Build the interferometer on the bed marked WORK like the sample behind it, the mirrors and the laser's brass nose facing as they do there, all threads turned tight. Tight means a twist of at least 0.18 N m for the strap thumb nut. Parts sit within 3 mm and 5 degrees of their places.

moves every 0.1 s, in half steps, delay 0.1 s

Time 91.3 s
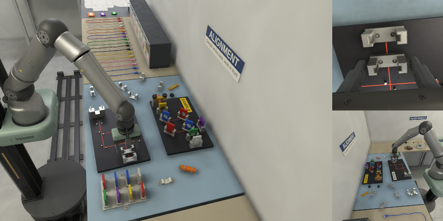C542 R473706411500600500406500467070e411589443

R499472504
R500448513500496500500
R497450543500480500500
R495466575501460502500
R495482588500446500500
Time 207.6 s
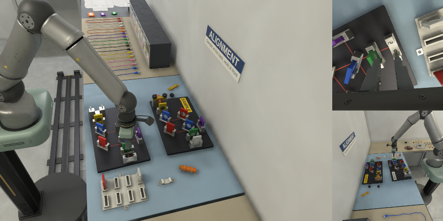C542 R477688402500600500488500401022e415566420

R517500463500558500500
R518500465500558500500
R519502462500558500500
R520502464500558500500
R518502465500558500500
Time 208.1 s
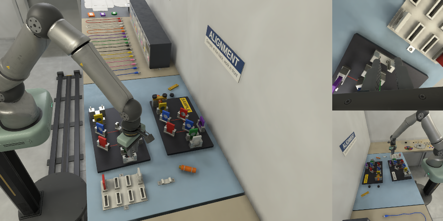C542 R482688392500600500437500423022e420571420

R520502464500558500500
R518506465500558500500
R518510465500554500500
R517516467500540500500
R515522474500524500500
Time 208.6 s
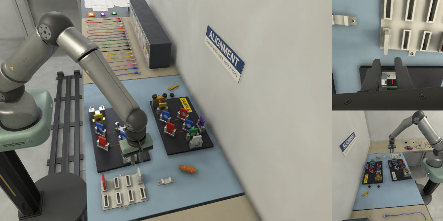C542 R488690381500600500405500469022e427577420

R508514485500510500500
hold
hold
R500500500500500500500
R500504500
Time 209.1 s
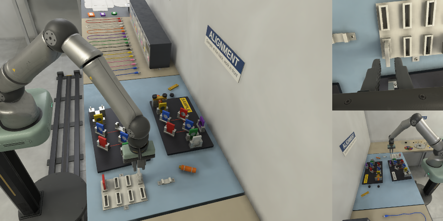C542 R488692379500600501404500473022e428579419

R501516502
R501530502
R501538502
R500538500
R500528500
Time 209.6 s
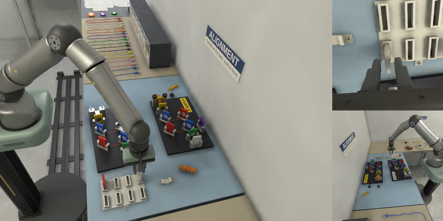C542 R489701379500600501404500473022e431583418

R500516500
R500506500
hold
hold
R500500500500500500478
hold
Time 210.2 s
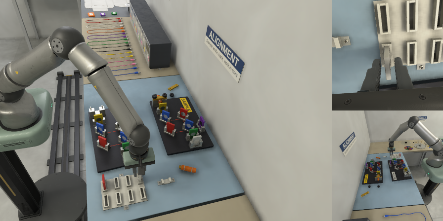C542 R489702379500600501404500473017e432584417

hold
hold
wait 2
R501478502500498500500
R499458503500492500500
R494456508500472500500
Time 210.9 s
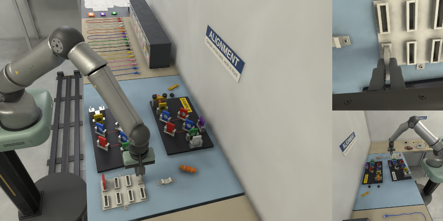C542 R489697380500600500404500471007e430582418

R492466513500452500500
R490472516500444500500
R489478518500444500500
R488482521500444500500
R485486524500444500500
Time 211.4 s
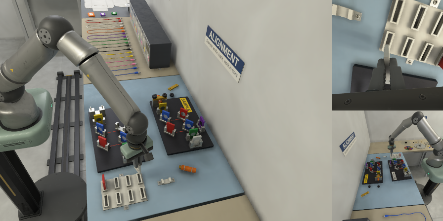C542 R486691384500600500427500431007e423575417

R485488526500442500500
R485490526501442502500
R485492526500444500500
R483494526500444500500
R483494526500444500500
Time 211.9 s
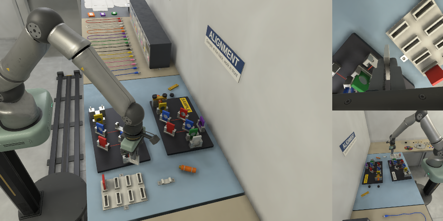C542 R482688391500600500475500403007e418570416

R486494528500442500500
R484496528500442500500
R483502526500446500500
R487510523500462500500
R490514520500480500500
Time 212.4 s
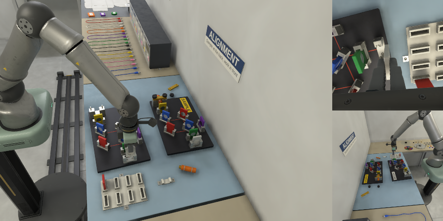C542 R478687398500600500528500404007e414567415

R494510513500492500500
hold
hold
hold
R500502500
R500506500
